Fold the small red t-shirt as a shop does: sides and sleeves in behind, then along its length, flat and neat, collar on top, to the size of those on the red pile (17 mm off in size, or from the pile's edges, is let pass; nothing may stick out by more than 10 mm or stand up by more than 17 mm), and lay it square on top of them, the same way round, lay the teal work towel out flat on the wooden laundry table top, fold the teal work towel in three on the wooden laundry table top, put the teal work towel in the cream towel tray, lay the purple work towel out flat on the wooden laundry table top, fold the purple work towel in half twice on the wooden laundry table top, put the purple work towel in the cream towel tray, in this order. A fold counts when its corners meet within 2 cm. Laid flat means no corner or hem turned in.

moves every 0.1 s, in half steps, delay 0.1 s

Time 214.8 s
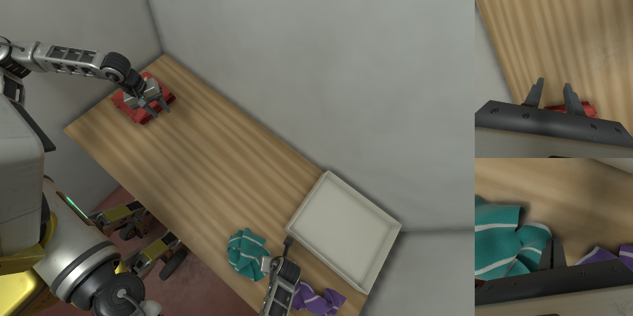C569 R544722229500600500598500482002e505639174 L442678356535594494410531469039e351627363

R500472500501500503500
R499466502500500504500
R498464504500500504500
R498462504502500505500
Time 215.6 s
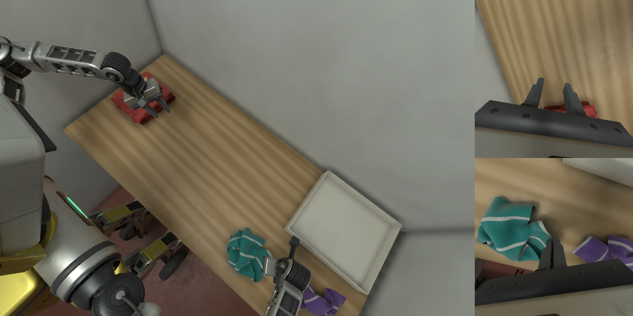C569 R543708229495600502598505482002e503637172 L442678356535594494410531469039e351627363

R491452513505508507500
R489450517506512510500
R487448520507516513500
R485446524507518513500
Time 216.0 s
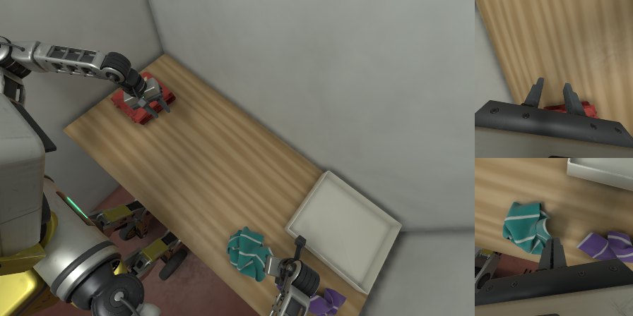C569 R541697232489599507596512476002e503636171 L442678356535594494410531469039e351627363

R483446527509518514500
R482446529508520515500
R481446531507522517500
R481446533507520517500
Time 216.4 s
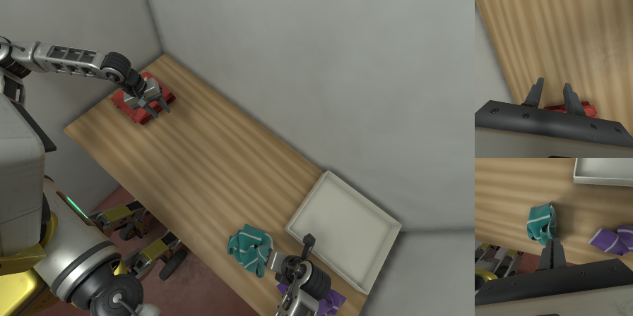C569 R537685238481597515590524464002e504636173 L442678356535594494410531469039e351627363

R480448534508518515500
R479450536508518515500
R479450536509518514500
R477450540509518514500
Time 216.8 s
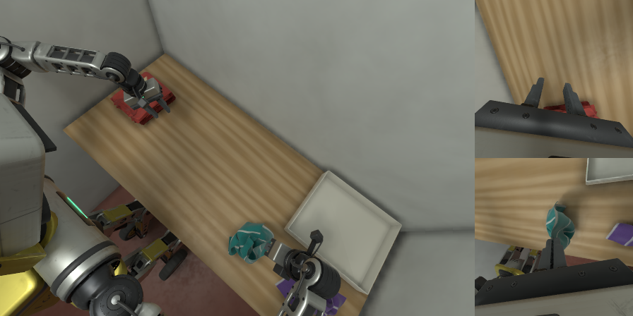C569 R533675244473594522582534454002e506637176 L442678356535594494410531469039e351627363

R478450542510518515500
R479452545513520514500
R476454546514520512500
R475454548512520511500
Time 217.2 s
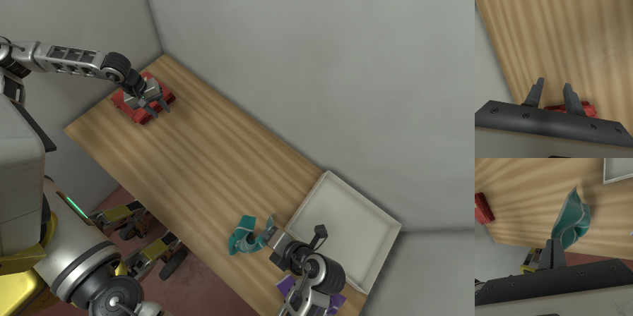C569 R528663254467588535569548446002e508638178 L442678356535594494410531469039e351627363

R474456550511520513500
R475458552512518511500
R476460550514518512500
R476462550512516511500
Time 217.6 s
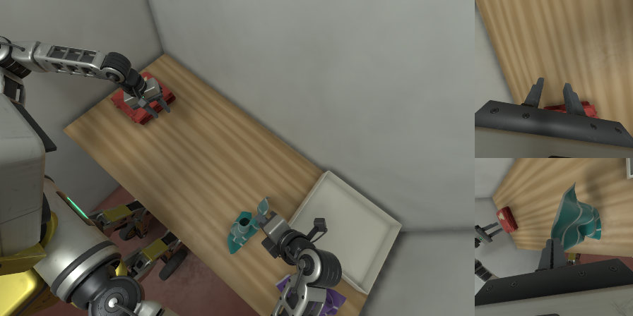C569 R522653265466581547557558441002e510638181 L442678356535594494410531469039e351627363

R475466548511516510500e509498514
R475468548511514510500e509496514
R476468546511514510500e509498514
R477472544511512510500e510500516
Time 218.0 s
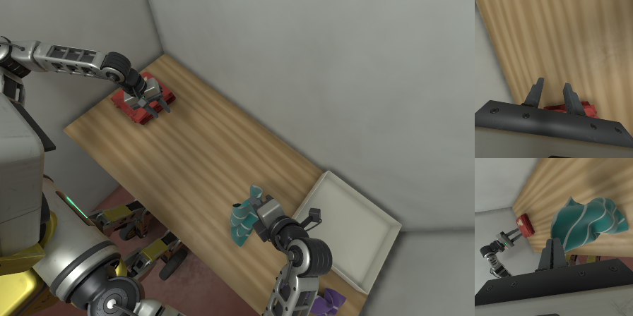C569 R517645275466574558545567441002e512638184 L442677356535594494410531469039e351626363

R477474544509512509500e510502519
R478474542510512507500e510502519
R478476542508510506500e511500522
R479478541508510506500e509498521
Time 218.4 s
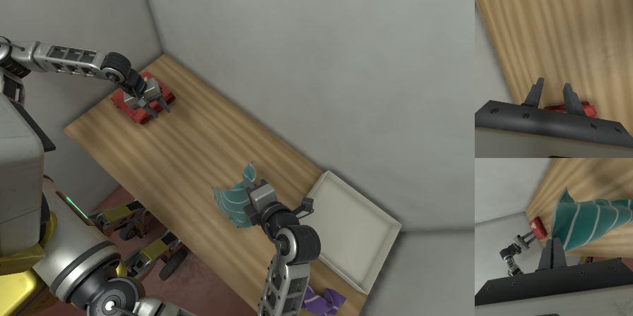C569 R512639285467568566535574442002e514638189 L442678356534594494410531469039e351626363

R480480539508508506500e509500521
R480482537506508505500e509500521
R484484535506508505500e508500520
R482484534506508505500e508500520
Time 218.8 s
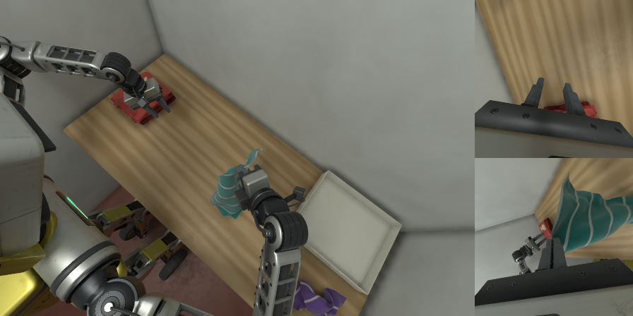C569 R507635294469563571528578444002e516638194 L442678356534594494410531469039e351626363

R484486530504506505500e508500520
R485488528505506503500e505500516
R487490525505506503500e506500514
R486490522505504503500e503500515
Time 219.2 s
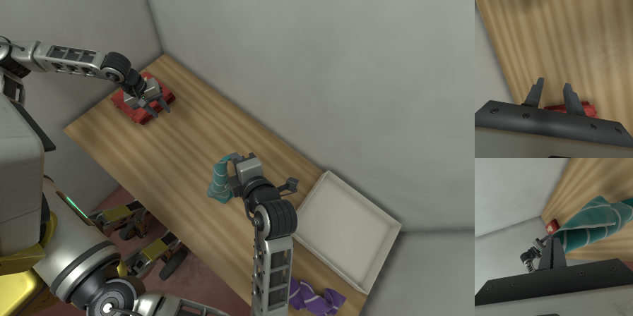C569 R504632300470559575522581445002e517638198 L442678356535594494410531469039e351626363

R493494514e502500510
Re500500504
hold
hold
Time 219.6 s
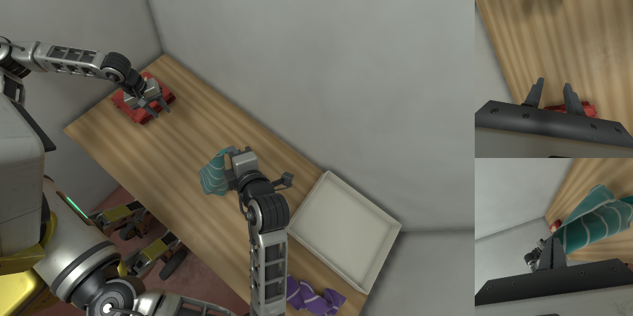C569 R502631304471557577521582447002e518638200 L442678356535594494410531469039e351626363

hold
hold
hold
hold
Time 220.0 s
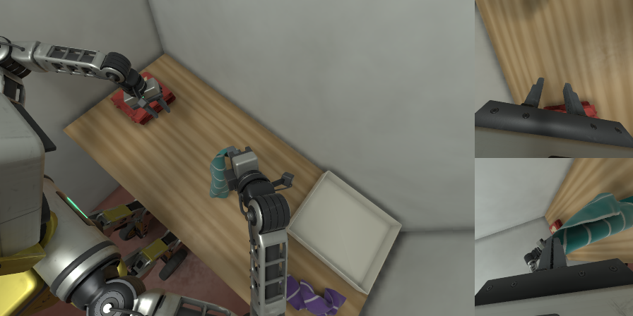C569 R502631303471557577520582447002e518638200 L442678356535594494410531469039e351626363

hold
hold
hold
hold
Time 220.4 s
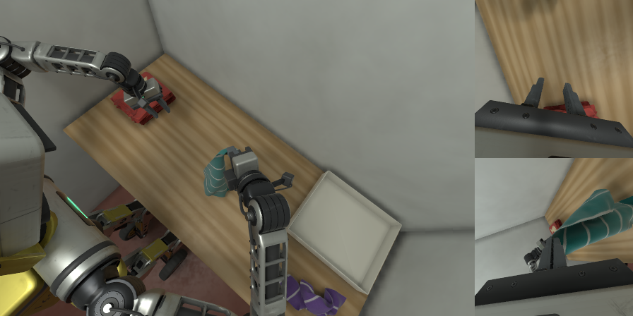C569 R502631303471557577520582447002e518638200 L442678356535594494410531469039e351626363

hold
hold
hold
hold
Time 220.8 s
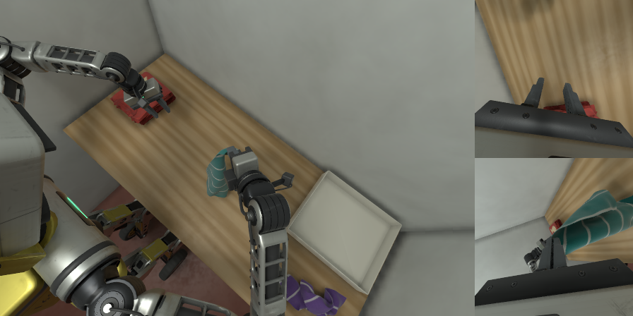C569 R502631303471557577520582447002e518638200 L442678356535594494410531469039e351626363

hold
R500496500 L502504496495496497500
R497492501 L504508493489492494503
R497490501502502501500 L506510489486490493500
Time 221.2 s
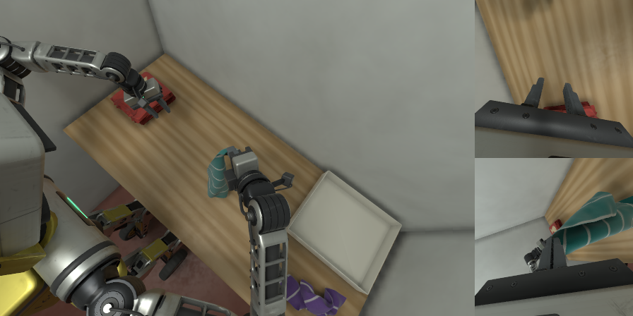C569 R502631303471557577520582447002e518638200 L442678356535593493411531468039e350627363

R497490501 L508510489484490492500
R497488501502500501500 L509512487481490492500
R496486500 L509514487480488492500
R496486500502500501500 L510514485478486491500
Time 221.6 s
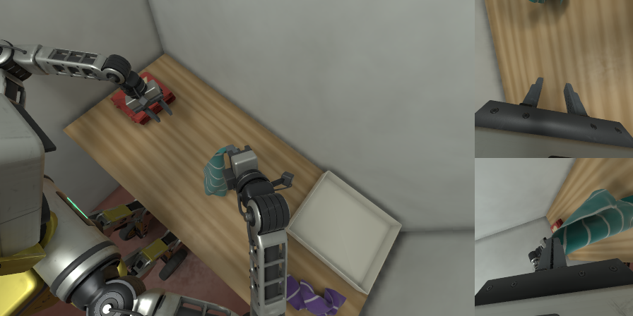C569 R501628304471556578520583448002e518638201 L444680354541590485415532457042e349630363

R495484502504500502500 L510512481476488490503
R495484502504500502500 L512512481474488489500
R495484502 L512514481473488488500
R495482502502500501500 L514514478473490488500
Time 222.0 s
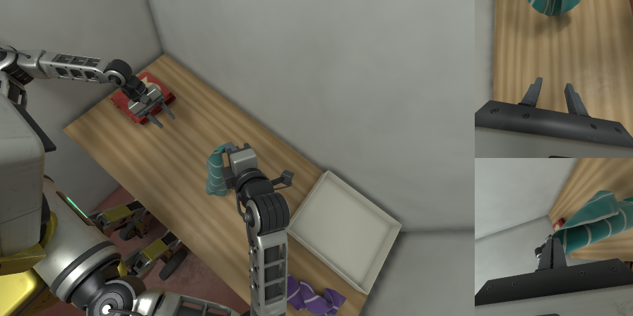C569 R500625304471554579519584449002e518637202 L446683350550583474422529444045e347635363

R495480502504500502500 L515512476473490491500
R495480502504500502500 L515510476473490491500
R493482501504500502500 L515508476473492488503
R493482501 L516508474473494488500
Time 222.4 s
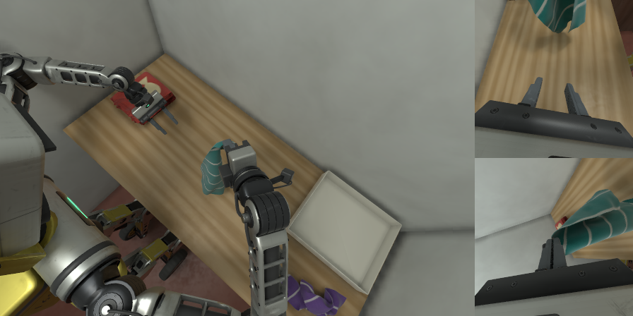C569 R499621304470553580518585451002e518636203 L449686345559572462429522433045e345640363

R493480501504500502500 L516508474474496489500
R496480500 L517506473474496489500
R495482502502500501500 L517506473477496488500
R495482502502500501500 L516506474479496489500
